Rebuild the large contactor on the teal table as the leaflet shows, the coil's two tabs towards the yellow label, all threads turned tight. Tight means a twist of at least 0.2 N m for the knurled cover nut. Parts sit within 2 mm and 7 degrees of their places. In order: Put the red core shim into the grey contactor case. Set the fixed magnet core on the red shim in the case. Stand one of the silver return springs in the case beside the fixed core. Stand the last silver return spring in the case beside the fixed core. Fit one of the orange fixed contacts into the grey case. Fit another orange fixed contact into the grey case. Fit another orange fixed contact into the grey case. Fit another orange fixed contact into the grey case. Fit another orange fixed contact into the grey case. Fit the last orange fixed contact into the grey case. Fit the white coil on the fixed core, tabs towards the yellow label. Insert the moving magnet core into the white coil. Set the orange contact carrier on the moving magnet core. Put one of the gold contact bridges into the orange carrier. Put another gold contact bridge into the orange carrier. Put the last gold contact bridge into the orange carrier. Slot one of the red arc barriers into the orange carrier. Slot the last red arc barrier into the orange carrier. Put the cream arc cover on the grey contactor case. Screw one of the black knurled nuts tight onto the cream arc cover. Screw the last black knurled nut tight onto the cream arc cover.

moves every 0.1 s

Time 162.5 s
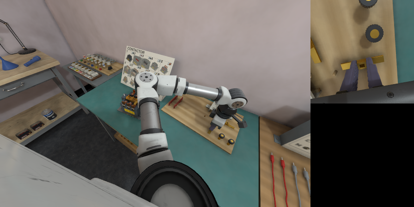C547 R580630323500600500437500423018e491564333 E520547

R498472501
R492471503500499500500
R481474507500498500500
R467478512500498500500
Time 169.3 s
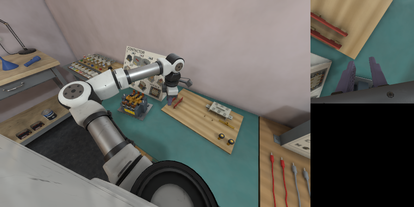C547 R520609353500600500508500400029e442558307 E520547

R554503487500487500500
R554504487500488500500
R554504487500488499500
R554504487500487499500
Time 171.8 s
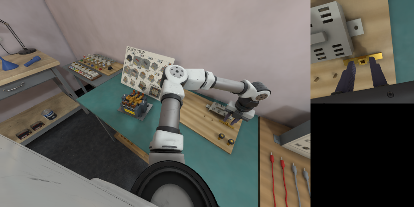C547 R607629331500600499576500435029e517558332 E520547

R500508499
R500508500
R500507500
R500505500
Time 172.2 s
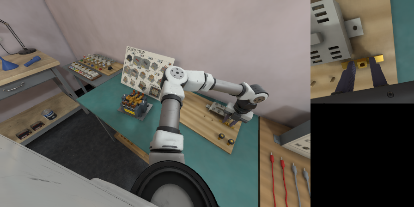C547 R607633331500600499576500435029e517559332 E520547

R500503500
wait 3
R500500500500500500481
hold
hold
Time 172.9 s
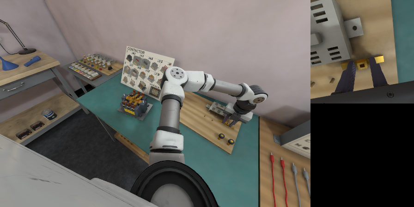C547 R607633331500600499576500435028e518560332 E520547

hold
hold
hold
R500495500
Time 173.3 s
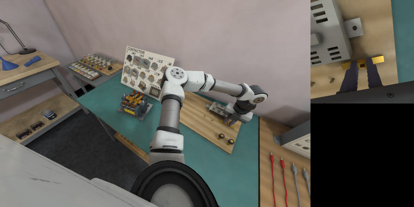C547 R607633331500600499576500435018e518560332 E520547

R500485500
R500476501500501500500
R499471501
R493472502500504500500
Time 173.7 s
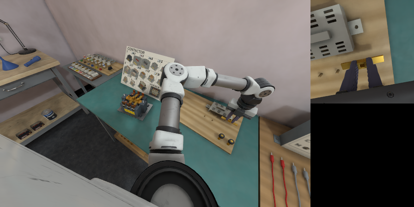C547 R606623331500600499575500434018e517556332 E520547

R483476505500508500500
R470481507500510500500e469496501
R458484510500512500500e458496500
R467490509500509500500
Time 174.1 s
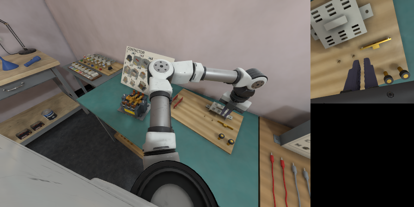C547 R593615334501600500564500423009e504552331 E520547

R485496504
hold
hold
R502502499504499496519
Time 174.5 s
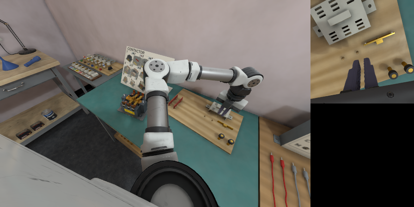C547 R591615335501600500563500422009e501552331 E520547

R505504496508497492500
R508505493511496489500
R510507491512496488500
R510508490512496487500
